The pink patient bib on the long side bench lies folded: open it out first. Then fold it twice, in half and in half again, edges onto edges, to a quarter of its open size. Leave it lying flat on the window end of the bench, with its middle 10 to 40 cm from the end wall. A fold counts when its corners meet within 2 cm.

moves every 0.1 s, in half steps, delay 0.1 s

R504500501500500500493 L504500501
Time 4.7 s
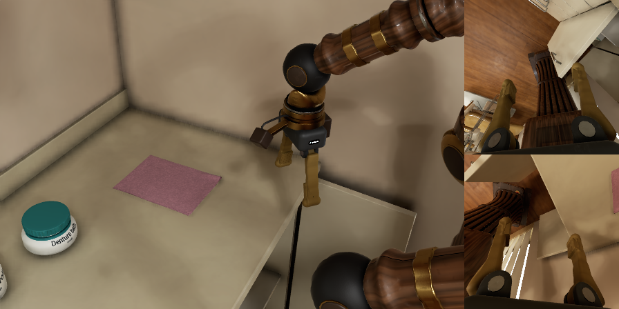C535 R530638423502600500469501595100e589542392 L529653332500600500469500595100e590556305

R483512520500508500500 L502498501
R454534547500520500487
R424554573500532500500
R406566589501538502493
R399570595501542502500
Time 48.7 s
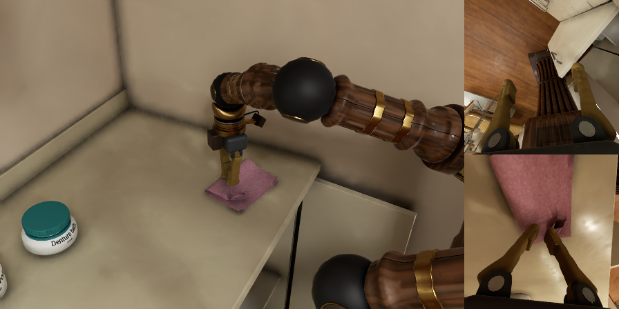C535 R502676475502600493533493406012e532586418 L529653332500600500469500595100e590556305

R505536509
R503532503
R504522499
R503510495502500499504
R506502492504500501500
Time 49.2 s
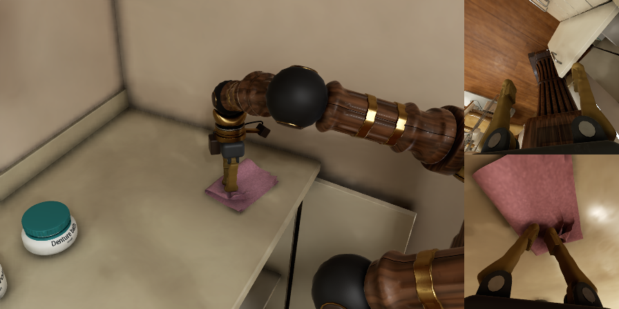C535 R502682476502600491519491402012e531591421 L529653332500600500469500595100e590556305

R505498488504500501510
R506498486
R506498486502500501512
R506498484
R507500483502500501512
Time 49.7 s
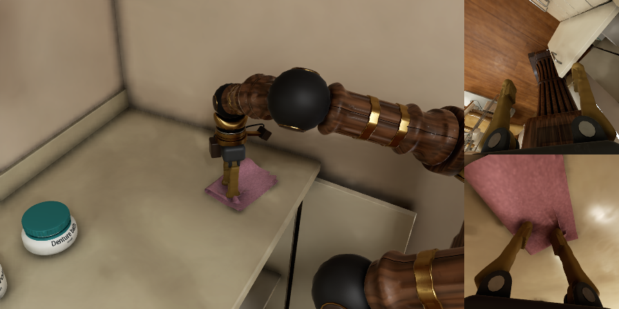C535 R503682474501600494519494402036e531590418 L529653332500600500469500595100e590556305

R507500483504498501500
R508502485504498501512
R506502486
R507502488502500501510
R505502490504500501500
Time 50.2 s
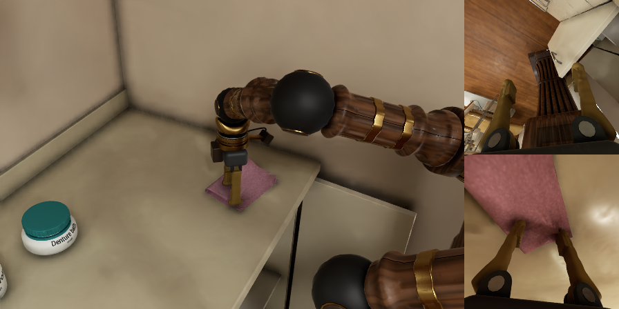C535 R503682471501600496520496402060e532589414 L529653332500600500469500595100e590556305

R505500494507500502503
R503488497
R504470501502496501507
R510456514502474499500e503494495
R521450529500450500507e503486511
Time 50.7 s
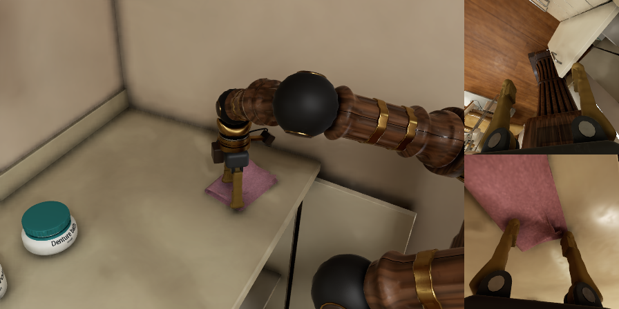C535 R504680470500600499521500402075e532588410 L529653332500600500469500595100e590556305

R538462551500432500500e502486533
R551478572500424500508
R561492584500422500500
R562496586500426500500
R548498563500446500500
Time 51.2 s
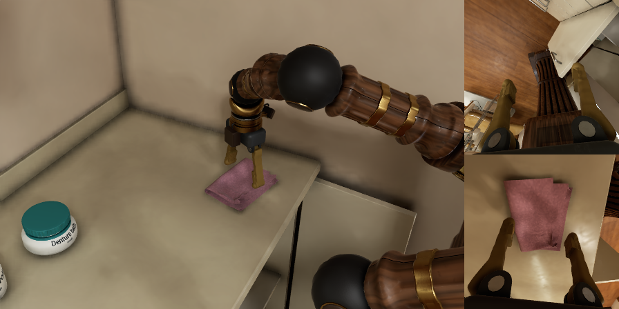C535 R511675481500600500562500421090e534582418 L529653332500600500469500595100e590556305

R531498539500468500500
hold
hold
hold
hold
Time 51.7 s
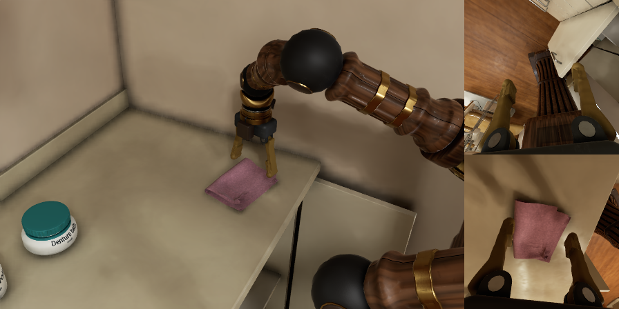C535 R516674487500600499575499434090e536579427 L529653332500600500469500595100e590556305

R496516501509500510500
R492532502517498520500
R494540500519498521500e491516478
R500534500515500516500
R504524499506500506500
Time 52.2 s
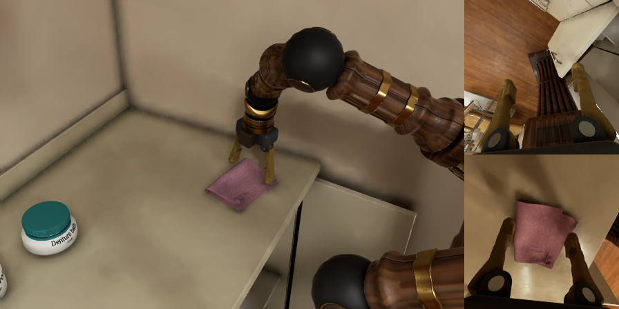C535 R514679487492599507576510435090e536578427 L529653332500600500469500595100e590556305

R508514500499500498495
R510508497494500494500
R511504497493500492490
R510504497494500494500
R510504497496500493493
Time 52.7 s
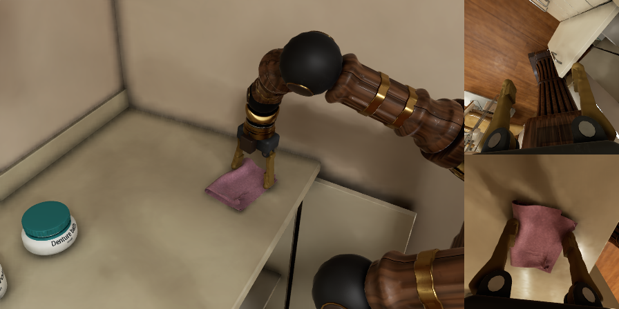C535 R515682486493600506576509435080e536580426 L529653332500600500469500595100e590556305

R511504495496500495500
R509502495497500497495
R510502497497500497500
R508502498498500499497
R506504500497500497500
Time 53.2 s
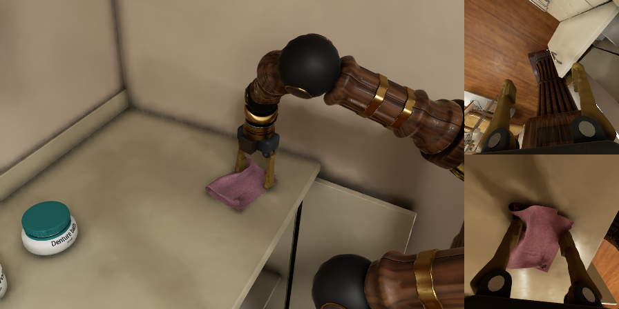C535 R516682485497600503576504435066e535581426 L529653332500600500469500595100e590556305

R504502501496500495500
R504488501496502495500
R502472499496502495512
R494462495
R483462486500500500522
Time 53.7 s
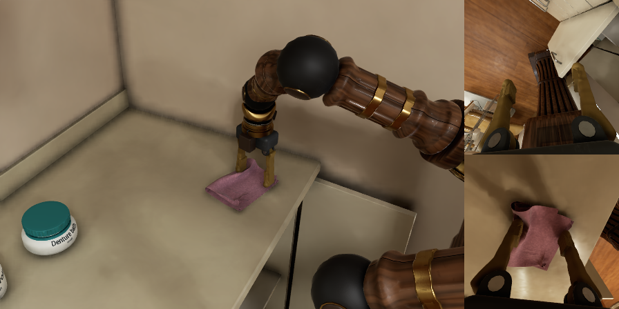C535 R516680485500600501576500435070e535581426 L529653332500600500469500595100e590556305

R476468482500500500500
R473472479
R481480485
hold
hold
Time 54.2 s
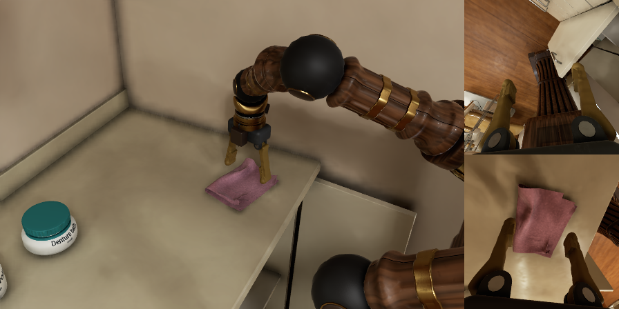C535 R512675482500600500576500434087e536579422 L529653332500600500469500595100e590556305

hold
hold
R511506515504510505503
R519514530507520508506
R528520544510530512500e487526506
R530524545512532513500
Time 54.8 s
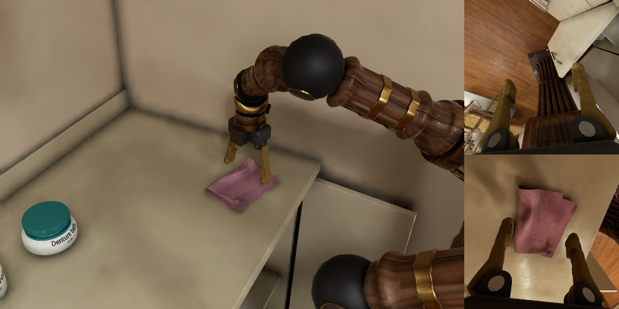C535 R512675483499600502573502432093e536579423 L529653332500600500469500595100e590556305

R525528534512526511500
R516532518
R510526505501506502500
R508518500495502497495
R509508495493500496500
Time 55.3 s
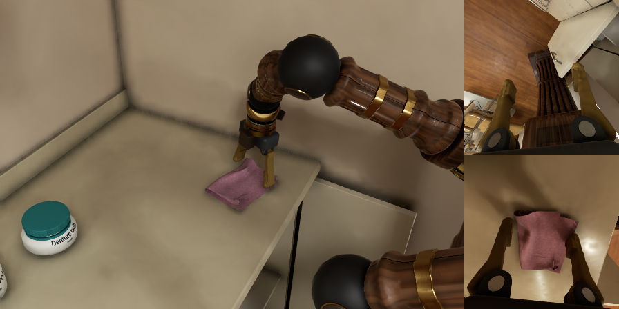C535 R516681488493599508561510422093e535581426 L529653332500600500469500595100e590556305

R510504493494500494489
R512502492
R512502492498500499490
R515500487
R515500487500500500490
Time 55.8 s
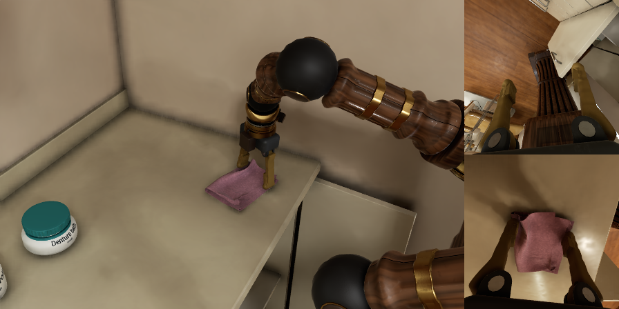C535 R517682487497600504561505421073e534582426 L529653332500600500469500595100e590556305

R514500485502500501490
R514500485502500501490
R514500485503500503490
R515500487503500503490
R515502487505500503490
